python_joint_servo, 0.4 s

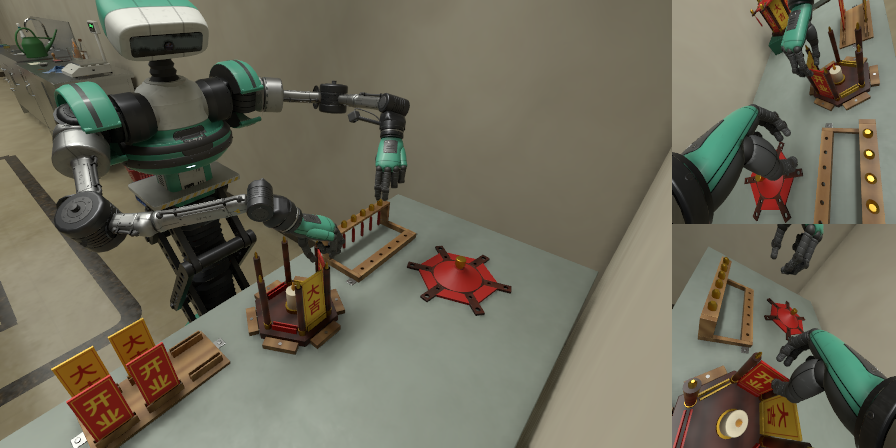R joints 67 24 -65 80 79 -58 -18, 546 35 176, 1 12 -99, 43 90 11, 28, tips 15 25 124, 24 68 125, 7 68 125, -10 40 66, -21 39 60. L joints 75 62 -64 87 101 -69 -34, 536 272 242, 0 0 -100, -58 81 0, 34, tips 15 -22 124, 24 -71 125, 6 -71 126, -10 -40 66, -21 -39 59. Torso joints 347. Base. Camera 1018 -415 689, -57 61 -55, 73 68 -1
right.servo_j([1.174, 0.419, -1.129, 1.397, 1.387, -1.017, -0.310])
right.gripper.move(0.028)
right.move_thumb(0.015, 0.025, 0.124)
right.move_index(0.024, 0.068, 0.125)
right.move_middle(0.007, 0.068, 0.125)
right.move_ring(-0.010, 0.040, 0.066)
right.move_little(-0.021, 0.039, 0.060)
left.servo_j([1.308, 1.078, -1.124, 1.524, 1.769, -1.197, -0.585])
left.gripper.move(0.034)
left.move_thumb(0.015, -0.022, 0.124)
left.move_index(0.024, -0.071, 0.125)
left.move_middle(0.006, -0.071, 0.126)
left.move_ring(-0.010, -0.040, 0.066)
left.move_little(-0.021, -0.039, 0.059)
torso.move(0.347)
base.move(0.000, 0.000, 0.000)

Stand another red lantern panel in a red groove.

right.servo_j([1.183, 0.556, -1.087, 1.552, 1.359, -1.059, -0.170])
right.move_thumb(0.014, 0.025, 0.124)
right.move_little(-0.021, 0.039, 0.059)
left.servo_j([1.309, 1.078, -1.125, 1.526, 1.768, -1.197, -0.583])
left.move_index(0.024, -0.071, 0.126)
left.move_ring(-0.010, -0.040, 0.065)
left.move_little(-0.022, -0.040, 0.059)
